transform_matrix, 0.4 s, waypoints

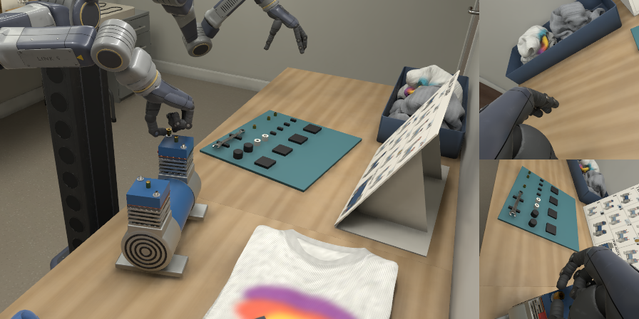R 384 -299 976, -1 0 -100, 50 87 -1, 5, tips 17 32 106, 20 61 108, 7 44 70, -10 41 63, -21 40 56. L 374 447 975, 0 0 -100, -97 -26 0, 96, tips 15 12 123, 21 -106 124, 4 -106 125, -13 -107 122, -28 -104 102. Base. Camera 857 -1070 1425, -33 81 -49, 91 40 5
right matrix: -0.865 0.501 -0.005 0.384 0.501 0.865 -0.003 -0.299 0.003 -0.005 -1.000 0.976; gripper: 0.005; thumb: 0.017 0.032 0.106; index: 0.020 0.061 0.108; middle: 0.007 0.044 0.070; ring: -0.010 0.041 0.063; little: -0.021 0.040 0.056
left matrix: 0.259 -0.966 0.002 0.374 -0.966 -0.259 0.000 0.447 0.000 -0.002 -1.000 0.975; gripper: 0.096; thumb: 0.015 0.012 0.123; index: 0.021 -0.106 0.124; middle: 0.004 -0.106 0.125; ring: -0.013 -0.107 0.122; little: -0.028 -0.104 0.102
base: 0.000 0.000 0.000

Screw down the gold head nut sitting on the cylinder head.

right matrix: -0.865 0.501 -0.006 0.384 0.502 0.865 -0.004 -0.298 0.003 -0.007 -1.000 0.976; gripper: 0.000; thumb: 0.009 0.036 0.105; index: 0.027 0.055 0.107; middle: 0.007 0.044 0.073; ring: -0.010 0.041 0.066; little: -0.021 0.040 0.059
left matrix: 0.250 -0.968 0.003 0.374 -0.968 -0.250 0.000 0.448 0.001 -0.003 -1.000 0.974
